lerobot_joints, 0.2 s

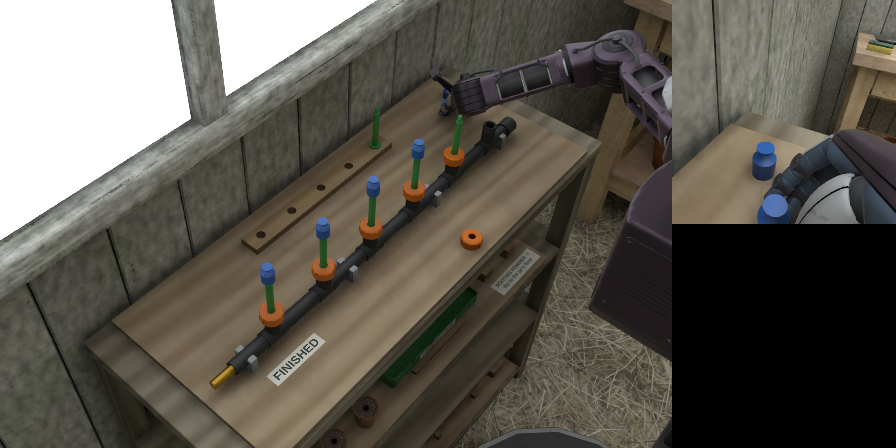R joints 87 41 -110 83 41 -80 157, 625 -298 908, 54 1 -84, 2 -100 0, 16, tips 12 23 104, 20 51 105, 5 51 105, -8 33 51, -18 33 45. Torso joints 664. Base. Camera -67 816 1960, 45 -50 -74, -74 -67 1
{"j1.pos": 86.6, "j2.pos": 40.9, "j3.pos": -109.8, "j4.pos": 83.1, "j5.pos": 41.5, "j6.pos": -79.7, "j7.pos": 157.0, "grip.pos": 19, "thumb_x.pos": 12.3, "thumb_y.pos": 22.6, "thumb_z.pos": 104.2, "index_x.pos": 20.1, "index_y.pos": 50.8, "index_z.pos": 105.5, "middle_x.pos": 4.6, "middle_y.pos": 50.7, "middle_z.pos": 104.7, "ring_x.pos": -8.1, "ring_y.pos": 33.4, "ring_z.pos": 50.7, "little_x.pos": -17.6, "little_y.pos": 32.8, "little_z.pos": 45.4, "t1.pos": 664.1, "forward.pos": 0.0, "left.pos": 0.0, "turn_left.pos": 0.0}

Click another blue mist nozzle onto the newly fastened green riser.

{"j1.pos": 87.1, "j2.pos": 41.2, "j3.pos": -110.0, "j4.pos": 83.7, "j5.pos": 41.9, "j6.pos": -80.0, "j7.pos": 157.0, "grip.pos": 1, "thumb_x.pos": 13.8, "thumb_y.pos": 34.3, "thumb_z.pos": 101.4, "index_x.pos": 18.9, "index_y.pos": 43.8, "index_z.pos": 103.3, "middle_x.pos": 4.6, "middle_y.pos": 46.6, "middle_z.pos": 103.2, "ring_x.pos": -8.2, "ring_y.pos": 33.6, "ring_z.pos": 49.9, "little_x.pos": -17.2, "little_y.pos": 32.7, "little_z.pos": 44.2, "t1.pos": 662.2, "forward.pos": 0.0, "left.pos": 0.0, "turn_left.pos": 0.0}
